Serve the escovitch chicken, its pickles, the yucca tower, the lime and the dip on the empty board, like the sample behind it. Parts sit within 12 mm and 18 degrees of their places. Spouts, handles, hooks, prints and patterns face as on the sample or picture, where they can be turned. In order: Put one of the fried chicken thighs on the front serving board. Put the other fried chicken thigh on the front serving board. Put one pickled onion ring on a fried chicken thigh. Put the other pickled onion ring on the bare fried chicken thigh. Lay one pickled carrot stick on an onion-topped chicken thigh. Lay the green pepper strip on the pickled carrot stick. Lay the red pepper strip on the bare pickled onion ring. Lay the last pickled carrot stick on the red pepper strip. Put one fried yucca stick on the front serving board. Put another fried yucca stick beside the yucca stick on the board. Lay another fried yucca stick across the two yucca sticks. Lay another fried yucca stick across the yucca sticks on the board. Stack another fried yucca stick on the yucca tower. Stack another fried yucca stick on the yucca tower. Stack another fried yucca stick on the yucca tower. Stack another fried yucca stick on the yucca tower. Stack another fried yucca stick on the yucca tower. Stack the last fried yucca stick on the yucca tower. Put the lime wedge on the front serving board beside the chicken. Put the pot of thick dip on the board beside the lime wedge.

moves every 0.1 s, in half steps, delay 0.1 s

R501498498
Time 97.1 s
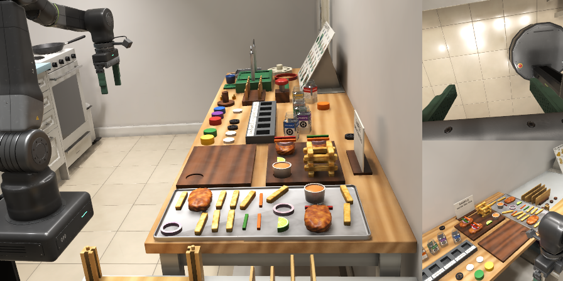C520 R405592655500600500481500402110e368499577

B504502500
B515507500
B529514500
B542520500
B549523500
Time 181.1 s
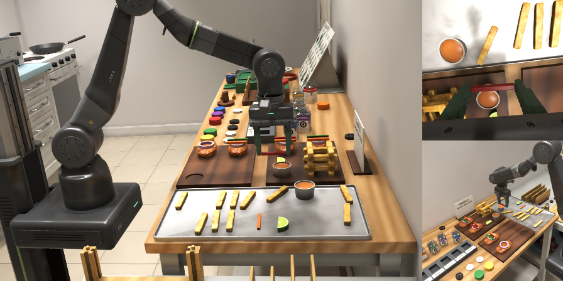C520 R527619548501600499401501517065e450510562

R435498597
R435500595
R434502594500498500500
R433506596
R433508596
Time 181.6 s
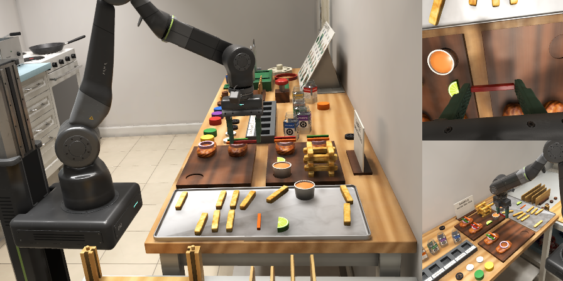C520 R510619574501600499401501516065e436504571

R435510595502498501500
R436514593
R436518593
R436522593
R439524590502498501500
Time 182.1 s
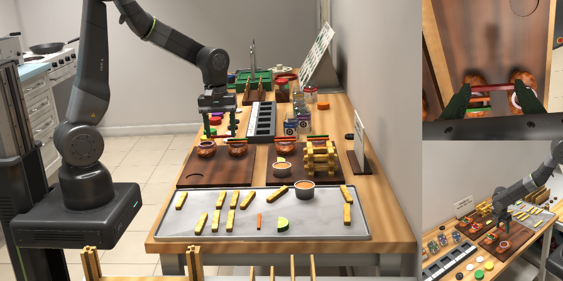C520 R493624599500600499401501515065e428502579

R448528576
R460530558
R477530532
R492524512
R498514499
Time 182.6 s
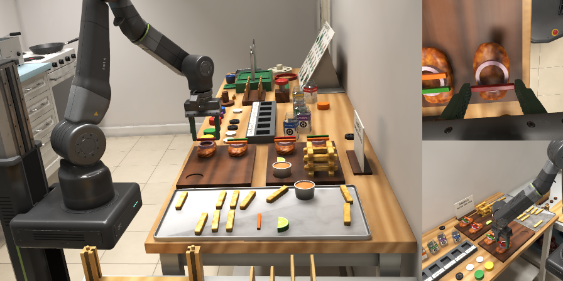C520 R484631613500600500401500514065e428504586

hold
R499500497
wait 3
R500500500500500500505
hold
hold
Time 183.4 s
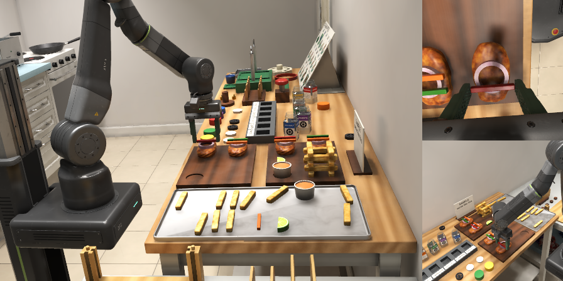C520 R484632613500600500401500514065e428504586

R499498497
hold
hold
R499492496
R500478494
R506468475500494500500
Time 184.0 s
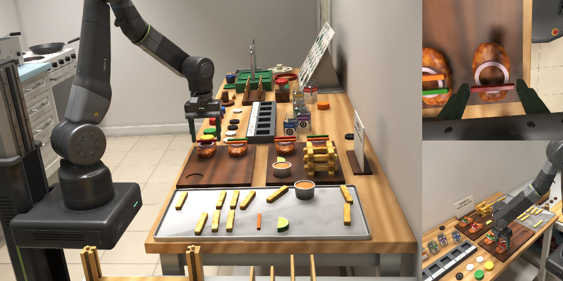C520 R484630612500600500401500514070e427503585

R515466442500482500500
R521472416500472500500
R525482405500466500500
R526488401500464500500
R526492401498464499500
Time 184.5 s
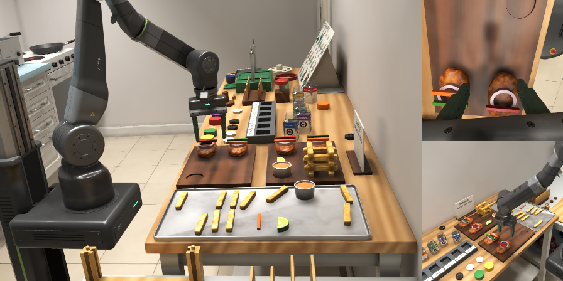C520 R490624591500600501401500489070e425501575

R526496401498464499500
R526498401498462499500
R528500400498462499500
R528500402498464499500
R526502401500464500500
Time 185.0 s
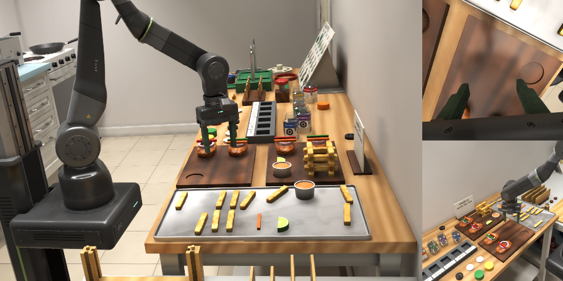C520 R497623565500600500410500456070e429501567

R526504401500462500500
R526506401498462499500
R526508401498462499500
R526510401498464499500
R528510402498464499500
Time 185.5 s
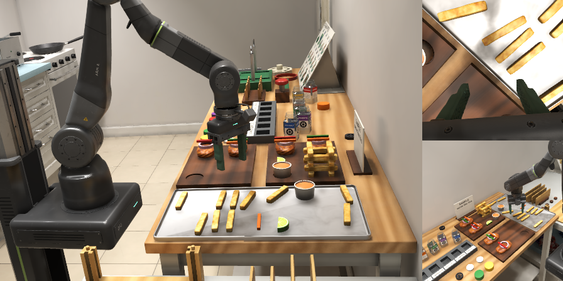C520 R504625539500600501430501428070e438504558

R525512403498462499500
R525514405498462499500
R525518405498464499500
R525522405498464499500
R523528409500462500500
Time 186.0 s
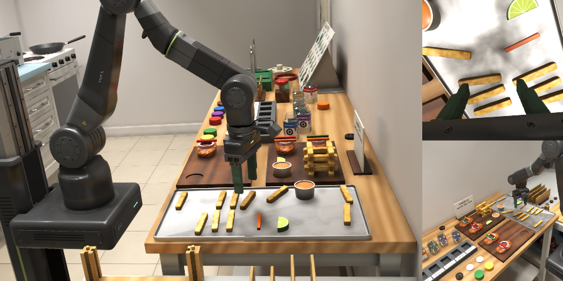C520 R511630513500600500459500409070e450510546

R521534416500462500500
R516538438498466499500
R509534465498470499500
R502520486498478499500
R499508497
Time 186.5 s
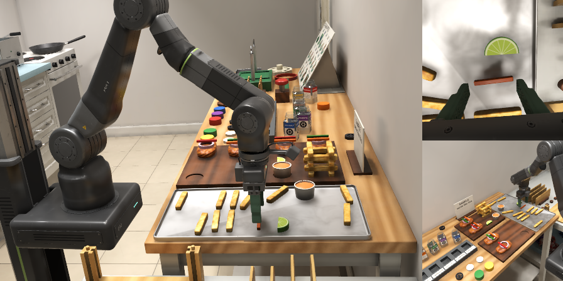C520 R515639498500600500487500401070e458518537

hold
hold
hold
R499502502500498500504
R499504502
R499506502
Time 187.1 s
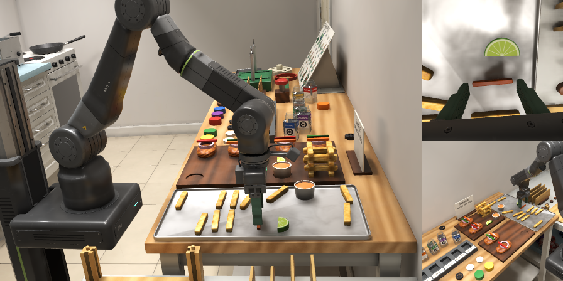C520 R515639498500600500488500401070e459518537

R497506501
R497508501
R497508501
R499512502
R499514502
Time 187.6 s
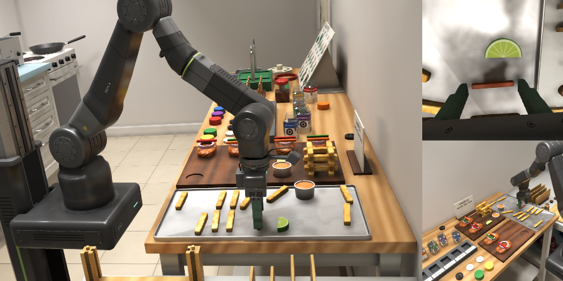C520 R515642498500600500488500401074e460519537

hold
R498500499
hold
hold
R499498502500500500497
R499498502500500500496
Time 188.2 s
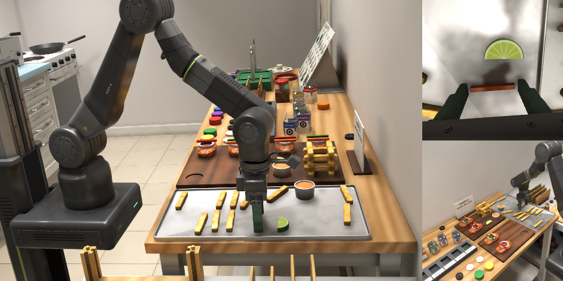C520 R515643498500600500488500401074e461520536

hold
R497500501500500500497
hold
R498498499500500500497
hold
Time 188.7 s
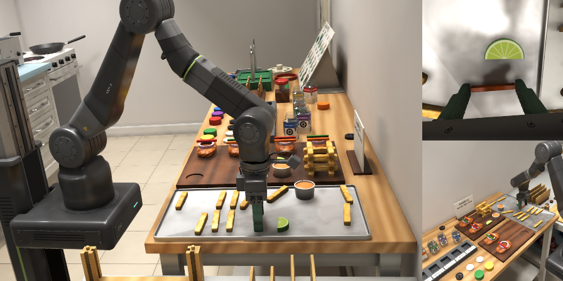C520 R515643498499600500488500401065e461520536

hold
R499496502
R498480506
R496464513499498497500
R485452539499488497500
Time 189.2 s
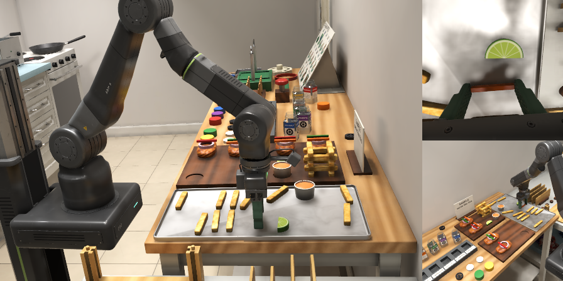C520 R515640499500600500489500401064e459518538

R478450567500476500500
R475456584499466502500
R473468590499462502500
R470476593502460501500
R470480593502460501500
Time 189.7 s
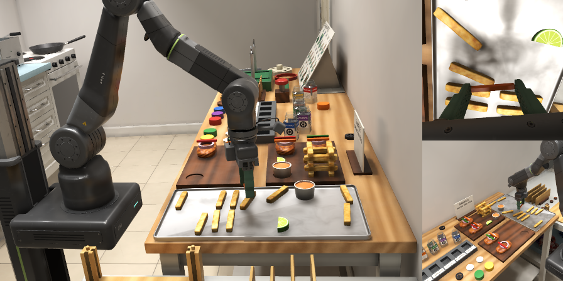C520 R509630521500600500519500402064e447508550

R470484593500462500500
R472486594500462500500
R471488596502460501500
R470490593502460501500
R470492593502460501500
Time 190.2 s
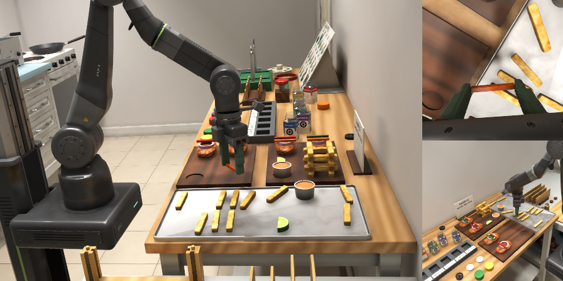C520 R501626546500600500553500415064e436503561

R469494595500462500500
R471496596500462500500
R472496594502460501500
R472498594502460501500
R472498594502462501500
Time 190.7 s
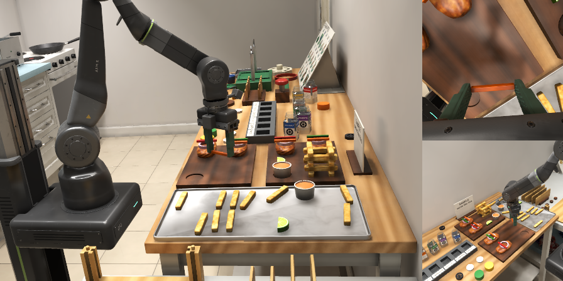C520 R494625572500600499580500440064e428501569

R470500593502462501500
R470502593502460501500
R472506594502460501500
R472510592502462501500
R475514582500466500500
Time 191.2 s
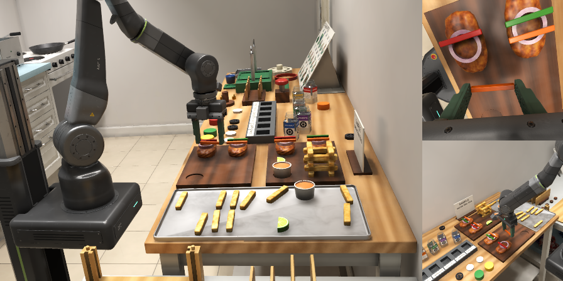C520 R486627597500600499596500473064e425501578

R480520567500470500500
R490524539502482501500
R496522513
R498512499
hold
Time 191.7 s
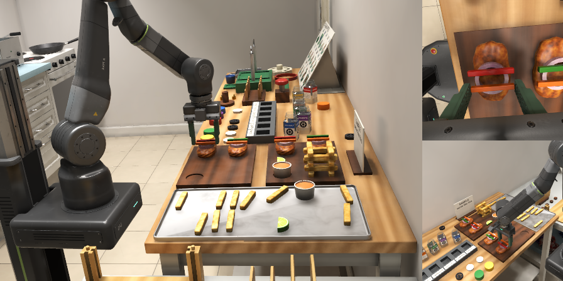C520 R483632606500600499599500487064e427503583

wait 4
R501500498
hold
hold
R499500497
hold
R499500497501500498506
hold
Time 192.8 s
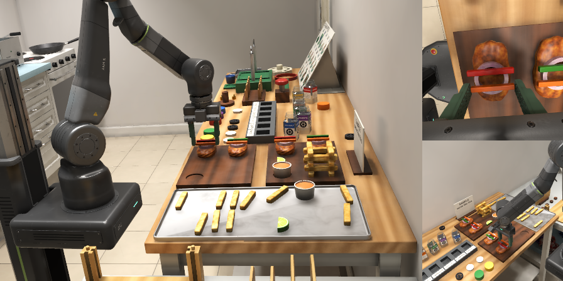C520 R483632606500600500599500486064e427503583

R499500497500500500500
hold
R501496498
R499484497
R497470489
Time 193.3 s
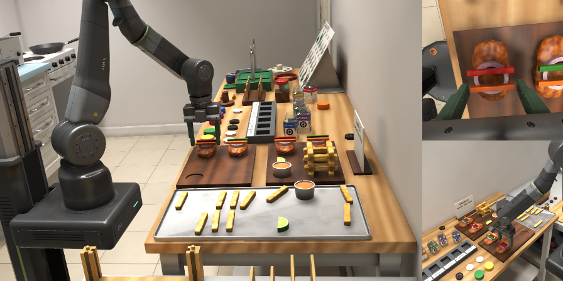C520 R483631606500600500599500486070e427502583

R490464459
R484464427
R478474407500502500500
R478484398
R477494396
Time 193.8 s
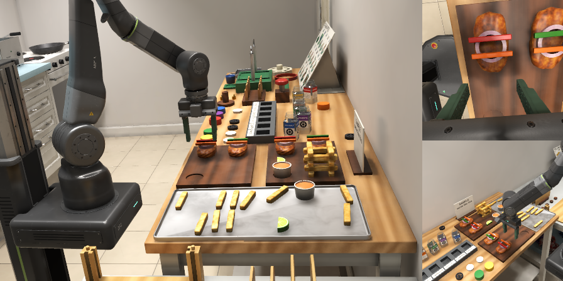C520 R480624590500600500599500486070e417498571

R477498396
R477502396498502499500
R478506394
R478512394
R479516396499502502500
